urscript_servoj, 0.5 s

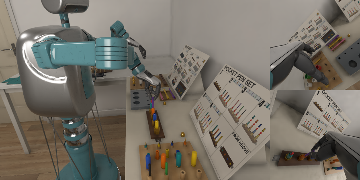R joints 104 37 -108 124 -127 93 -61, 472 -171 123, 0 0 -100, 87 -49 0, 0, tips 16 38 124, 17 55 125, 7 45 63. L joints 52 48 -23 143 53 -115 56, 409 238 225, 0 0 -100, -100 0 0, 96, tips 15 12 123, 21 -106 124, 4 -106 125. Torso joints 284. Base. Camera 388 -909 492, 0 92 -40, 100 -3 -7
servoj([1.8087, 0.6449, -1.8778, 2.1571, -2.2194, 1.6271, -1.0596]) # right
rq_move(255) # right
set_thumb([0.016, 0.038, 0.124]) # right
set_index([0.017, 0.055, 0.125]) # right
set_middle([0.007, 0.045, 0.063]) # right
servoj([0.9075, 0.8369, -0.4082, 2.5034, 0.9232, -2.0079, 0.9833]) # left
rq_move(0) # left
set_thumb([0.015, 0.012, 0.123]) # left
set_index([0.021, -0.106, 0.124]) # left
set_middle([0.004, -0.106, 0.125]) # left
set_torso([0.284])
set_base([0.000, 0.000, 0.0000])

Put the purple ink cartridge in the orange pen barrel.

servoj([1.7332, 0.6233, -1.9263, 2.1242, -2.3127, 1.5927, -1.0203]) # right
rq_move(254) # right
set_thumb([0.018, 0.049, 0.120]) # right
set_index([0.018, 0.045, 0.121]) # right
